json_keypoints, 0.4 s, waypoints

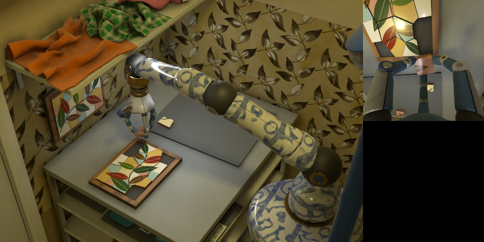R 660 26 70, -8 7 -99, 80 -59 -10, 40, tips 0 -27 147, 25 14 146, -25 15 146. Base. Camera -162 1028 1206, 42 -63 -65, -84 -55 -1
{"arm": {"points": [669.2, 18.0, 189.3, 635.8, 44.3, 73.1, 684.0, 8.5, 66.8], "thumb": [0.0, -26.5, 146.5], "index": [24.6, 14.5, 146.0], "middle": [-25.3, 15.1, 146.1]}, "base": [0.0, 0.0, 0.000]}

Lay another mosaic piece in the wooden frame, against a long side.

{"arm": {"points": [672.3, 82.7, 176.2, 645.2, 109.4, 60.2, 677.2, 77.7, 54.3], "thumb": [0.0, -21.0, 144.3], "index": [18.6, 10.4, 143.7], "middle": [-19.0, 11.3, 144.5]}, "base": [0.1, -0.1, 0.000]}
